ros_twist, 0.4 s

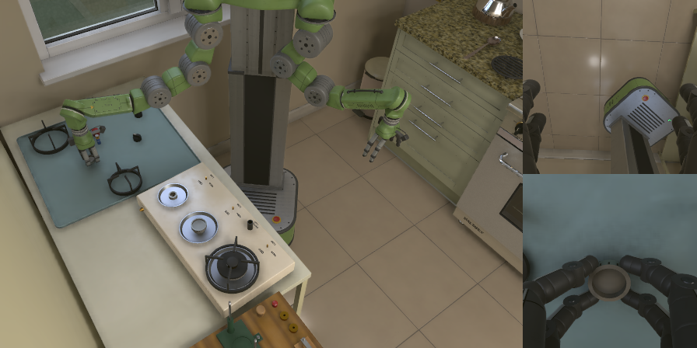R 353 -637 832, 0 0 -100, 77 64 0, 19, tips 19 -18 146, 18 17 146, -18 18 146, -18 -19 146. L 228 515 911, -1 0 -100, 66 -75 -1, 126, tips 18 74 147, 18 -74 147, -18 -74 147, -18 74 147. Base. Camera 1580 127 2235, -66 -4 -75, -10 99 3

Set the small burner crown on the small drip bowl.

right_twist: {linear: {x: 0.048, y: 0.102, z: 0.128}, angular: {x: 0.00, y: 0.00, z: 0.00}}
right_gripper: {position: 0.004}
right_thumb: {thumb_x: -0.001, thumb_y: 0.002, thumb_z: -0.002}
right_index: {index_x: 0.000, index_y: -0.004, index_z: -0.003}
right_middle: {middle_x: 0.000, middle_y: -0.003, middle_z: -0.003}
right_ring: {ring_x: 0.000, ring_y: 0.004, ring_z: -0.002}
left_twist: {linear: {x: -0.001, y: -0.001, z: 0.001}, angular: {x: 0.00, y: 0.00, z: 0.00}}
left_gripper: {position: 0.126}
left_thumb: {thumb_x: 0.000, thumb_y: 0.000, thumb_z: 0.000}
left_index: {index_x: 0.000, index_y: 0.000, index_z: 0.000}
left_middle: {middle_x: 0.000, middle_y: 0.000, middle_z: 0.000}
left_ring: {ring_x: 0.000, ring_y: 0.000, ring_z: 0.000}
cmd_vel: {linear: {x: 0.000, y: 0.000}, angular: {z: 0.000}}
